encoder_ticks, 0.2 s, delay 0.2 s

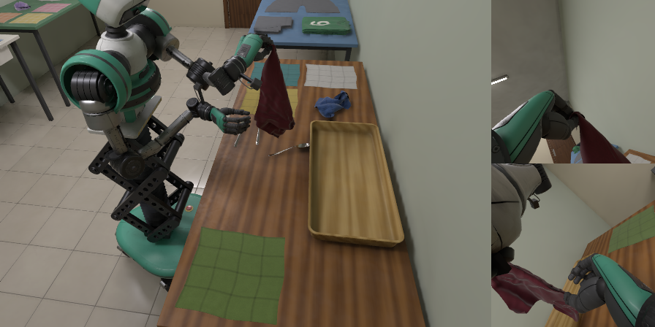R joints 6 6 -53 112 98 80 -19, 457 -29 1013, 98 20 0, 20 -98 0, 23, tips 15 28 124, 21 66 125, 4 66 125, -13 67 122, -28 69 109. L joints 67 -22 -53 65 101 115 -128, 534 3 1253, 44 81 -38, -19 -33 -93, 0, tips 18 -51 120, 16 -61 126, 5 -48 122, -13 -49 122, -27 -51 110. Torso joints 294. Base. Camera 626 -1031 1680, -13 74 -66, 99 15 -3
2113,2112,1445,3325,3163,2962,1835,23,15,28,124,21,66,125,4,66,125,-13,67,122,-28,69,109,2815,1801,1441,2784,3194,3359,592,0,18,-51,120,16,-61,126,5,-48,122,-13,-49,122,-27,-51,110,294,0,0,2048

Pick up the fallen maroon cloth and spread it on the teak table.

2113,2112,1445,3325,3163,2962,1835,24,15,28,124,21,66,125,4,65,125,-13,66,122,-28,68,109,2815,1801,1441,2784,3193,3359,592,0,19,-70,109,19,-38,117,4,-45,121,-13,-49,122,-27,-51,110,294,0,0,2048
